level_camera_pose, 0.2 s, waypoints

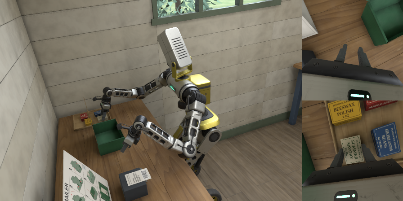R -464 863 1497, -36 92 -14, -36 0 93, 53. L -232 788 1005, -54 83 15, 27 0 96, 34. Base. Camera 892, -5 45 89, 99 10 0
R384716624464592486464500593053 L442697501446583515527500596034 B500500500

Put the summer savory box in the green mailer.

R384715624464592486464500593043
